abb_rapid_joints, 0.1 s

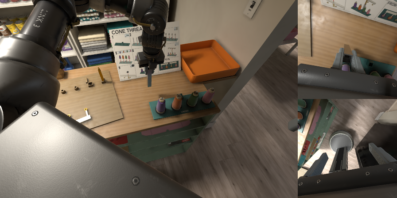R joints 143 36 -106 134 -71 41 -171, 362 -222 1269, 0 0 -100, 0 -100 0, 110. L joints 108 30 -119 102 -73 0 25, 559 284 1050, 14 15 -98, 71 -70 -1, 20. Torso joints 837. Base. Head 29 54. Camera 114 36 1523, 51 29 -81, 49 -87 0
T_ROB_R: MoveAbsJ [142.6,35.9,-106.4,134.3,-70.5,40.6,-170.7], vmax, fine, tool0;
T_ROB_R: g_MoveTo 110.0;
T_ROB_L: MoveAbsJ [107.7,29.8,-119.5,101.8,-72.6,0.1,24.9], vmax, fine, tool0;
T_ROB_L: g_MoveTo 19.8;
Set_torso [837.3];
Set_base [0.0,0.0,0.0];
Set_head [29.3,54.2];

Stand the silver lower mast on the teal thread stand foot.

T_ROB_R: MoveAbsJ [142.4,36.0,-106.4,134.4,-70.4,40.5,-170.6], vmax, fine, tool0;
T_ROB_L: MoveAbsJ [106.1,21.2,-117.9,95.4,-72.2,2.1,26.9], vmax, fine, tool0;
T_ROB_L: g_MoveTo 0.0;
Set_torso [838.6];
Set_base [0.1,0.0,0.0];
